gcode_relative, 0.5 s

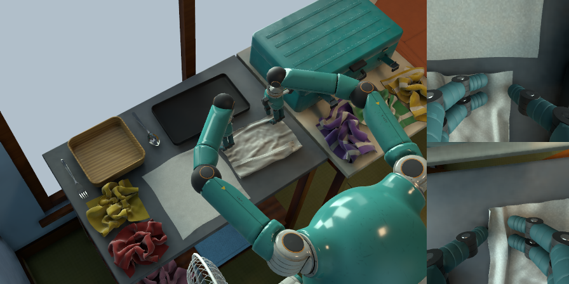R 624 -123 797, -2 -3 -100, -100 2 2, 21, tips 0 -19 145, 12 19 147, -12 19 146. L 623 103 797, -2 0 -100, 100 -1 -2, 22, tips 0 20 145, 12 -19 146, -12 -19 147. Base. Camera -211 707 2466, 43 -29 -85, -53 -85 2

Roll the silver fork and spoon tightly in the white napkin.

T1 G91 G1 X-0.5 Y-0.3 Z0.7 A0.0 B0.0 C0.0 S5.3
T1 M100 (thumb) 0.0 8.3 0.4
T1 M100 (index) 0.0 -9.5 0.1
T1 M100 (middle) 0.0 -8.2 0.0
T2 G91 G1 X0.0 Y0.0 Z0.0 A0.0 B0.0 C0.0 S6.4
T2 M100 (thumb) 0.0 -7.4 0.0
T2 M100 (index) 0.0 8.8 -0.1
T2 M100 (middle) 0.0 8.2 0.3
